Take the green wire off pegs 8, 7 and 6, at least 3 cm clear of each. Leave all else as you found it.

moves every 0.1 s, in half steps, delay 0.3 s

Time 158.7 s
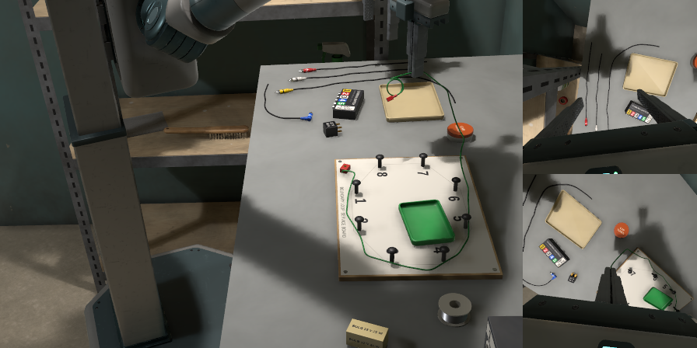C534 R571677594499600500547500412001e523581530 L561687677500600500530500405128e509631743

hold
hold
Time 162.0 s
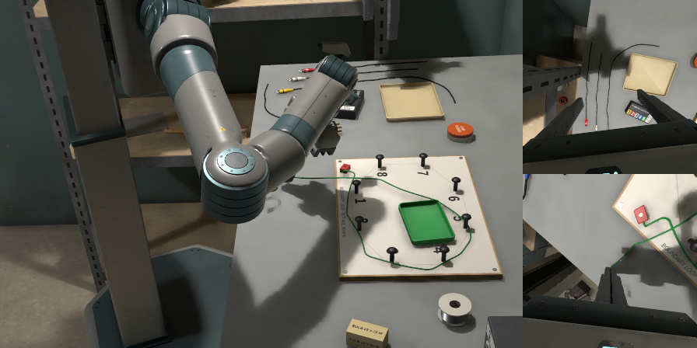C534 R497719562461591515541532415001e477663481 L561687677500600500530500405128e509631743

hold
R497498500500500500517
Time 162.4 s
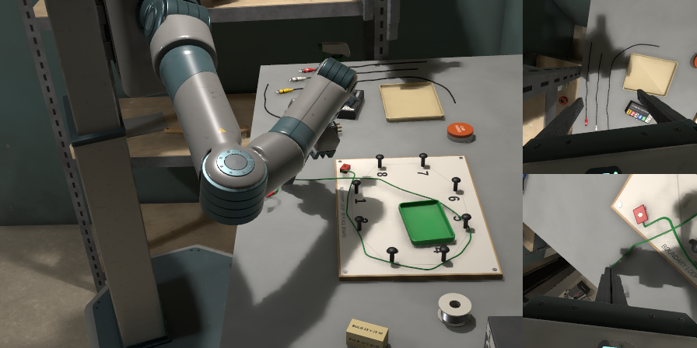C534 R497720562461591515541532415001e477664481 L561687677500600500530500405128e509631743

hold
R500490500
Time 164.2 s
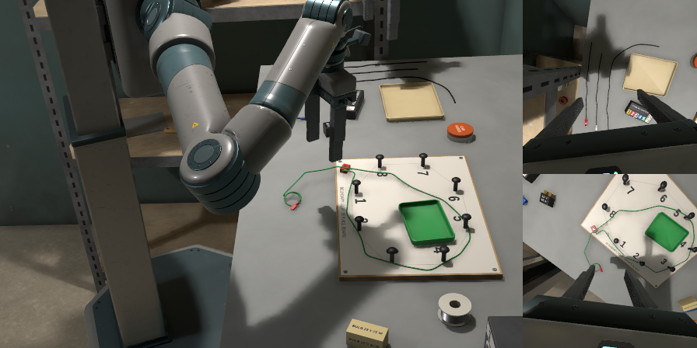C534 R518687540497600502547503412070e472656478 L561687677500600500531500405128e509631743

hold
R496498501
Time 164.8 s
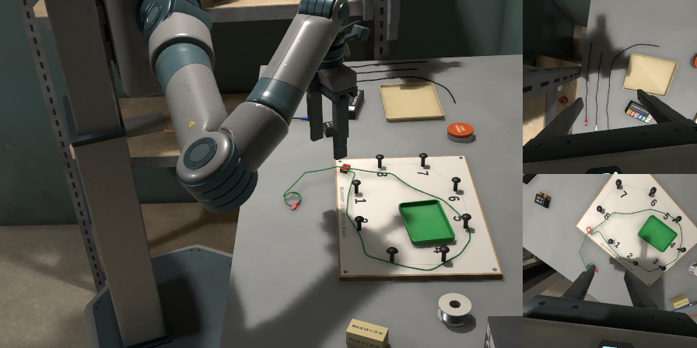C534 R519686538500600500548500412070e472655478 L561687677500600500530500405128e509631743

hold
hold
hold
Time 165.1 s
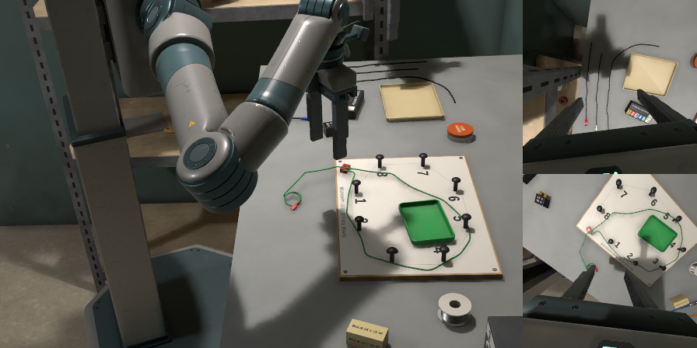C534 R519686538500600500548500412070e472655478 L561687677500600500530500405128e509631743

hold
hold
hold
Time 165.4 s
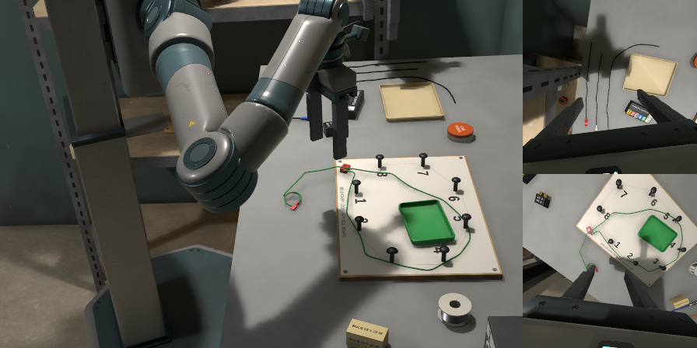C534 R519686538500600500548500412070e472655478 L561687677500600500530500405128e509631743

hold
R497512520498506507475
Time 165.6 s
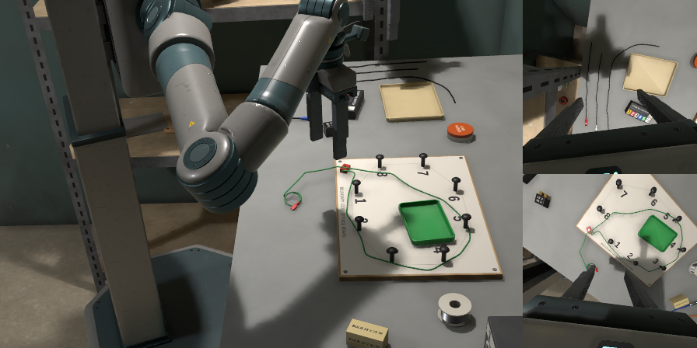C534 R519686538500600500548500412070e472655478 L561687677500600500530500405128e509631743

R497526541497512514468
R495542565495520521500
R493552580494526525493
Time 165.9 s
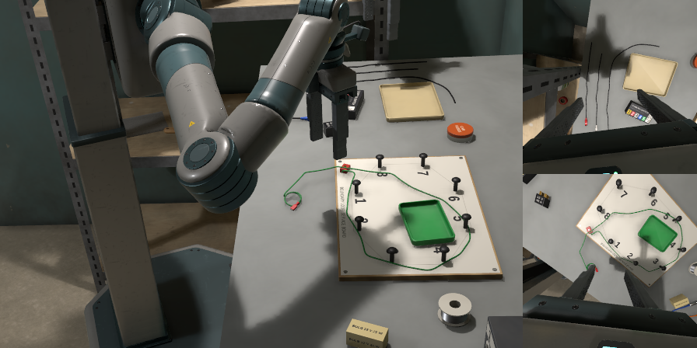C534 R519686538500600500548500412070e472655478 L561687677500600500530500405128e509631743

R492560587492528527500
R492560590491528528493
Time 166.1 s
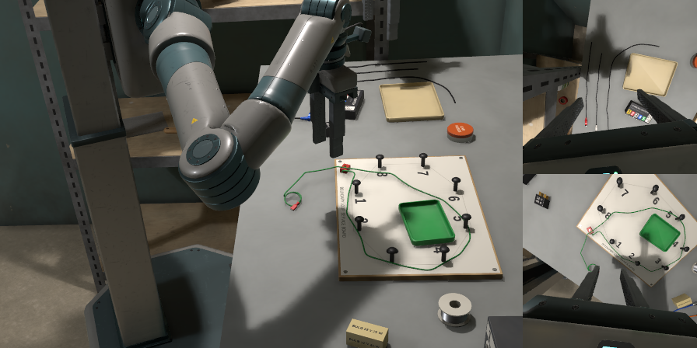C534 R519688541497600499546501411037e474653478 L561687676500600500531500405128e509631743

R492556582491528528500e617394555
R492550571491526525500e609406560
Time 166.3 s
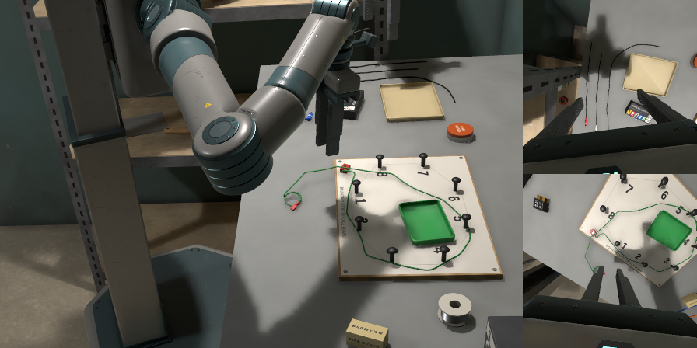C534 R518692547490599498540502408030e481646479 L561687677500600500531500405128e509631743

R491550558494522520500e587424555
R489554546497514511500e571440552
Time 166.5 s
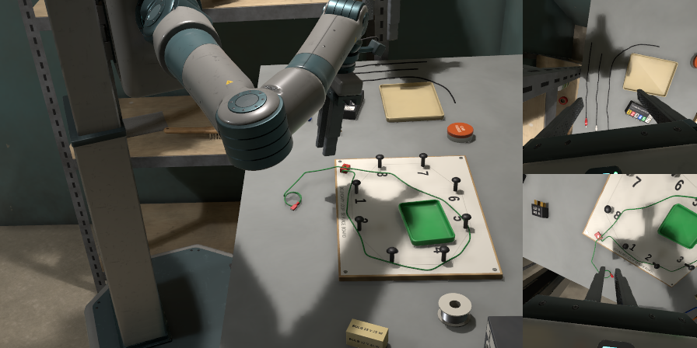C534 R518697554482598496532502405023e490637482 L561687677500600500531500405128e509631743

R486560532500508506500e551462540
R485564517e536478529
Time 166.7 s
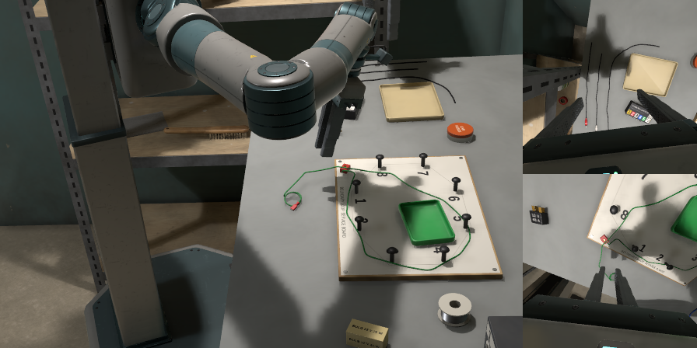C534 R517702560474596494525501403023e500628488 L561687677500600500530500405128e509631743

R489560505e526488522
R490550501
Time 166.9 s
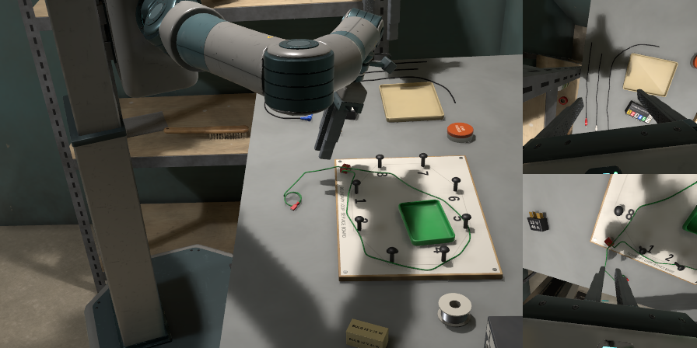C534 R517706564469595493520500402023e506623492 L561687677500600500530500405128e509631743

R493532501
hold
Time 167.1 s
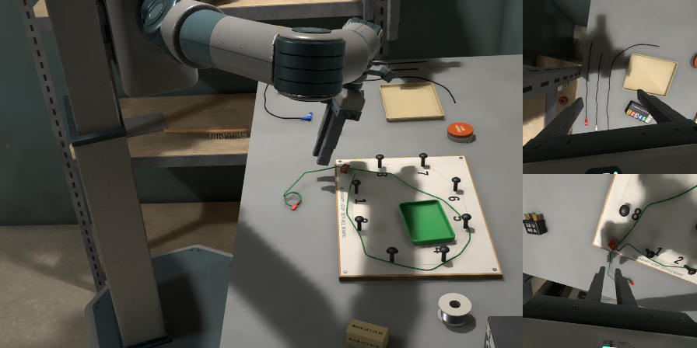C534 R516711566468594494518500402023e509620495 L561687677500600500530500405128e509631743

hold
hold
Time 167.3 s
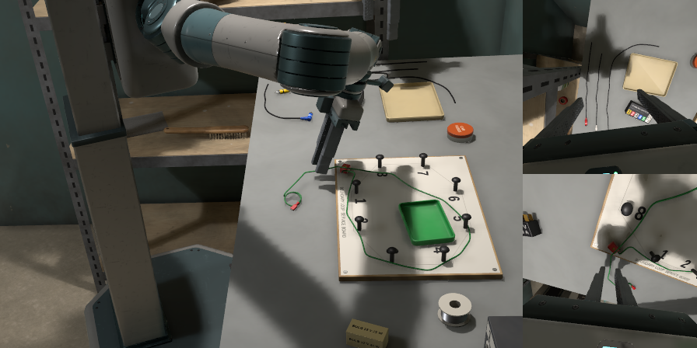C534 R515716566468594494518500402023e511620496 L561687677500600500530500405128e509631743

hold
R499498501500500500477
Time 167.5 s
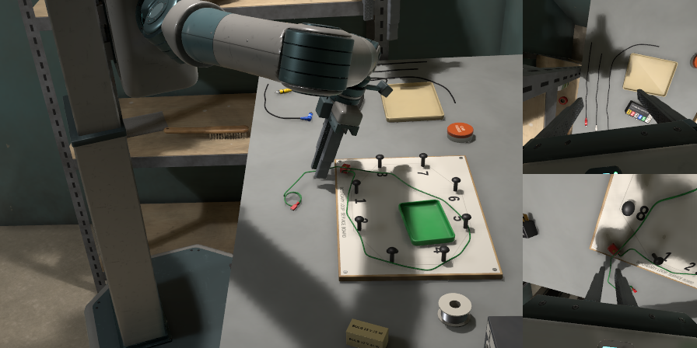C534 R515718566468594494518500402023e512620497 L561687677500600500530500405128e509631743

hold
hold
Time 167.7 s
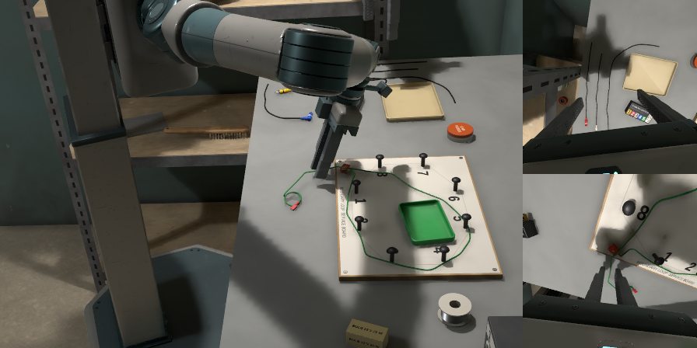C534 R515718566468595494518500402023e512620496 L561687677500600500530500405128e509631743

hold
R492494497499504499500
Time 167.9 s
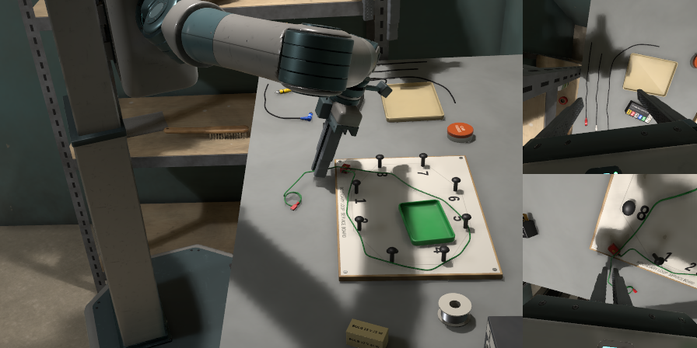C534 R515718566468595494518500402002e511620496 L561687677500600500530500405128e509631743

R478486491499512499500
R467486485500518500500
